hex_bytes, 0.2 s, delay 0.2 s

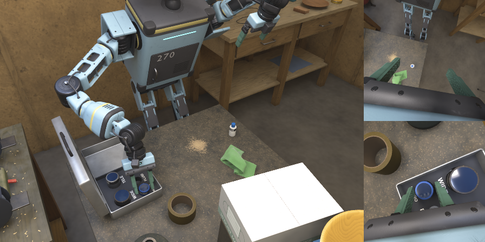R -142 880 660, 16 90 -41, -93 0 -36, 49. L 261 486 1053, -22 91 36, 85 1 52, 110. Base. Camera 930, 0 65 76, 100 0 0

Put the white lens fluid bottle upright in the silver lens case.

84980076B8008008008BC800800800800800800000800800800
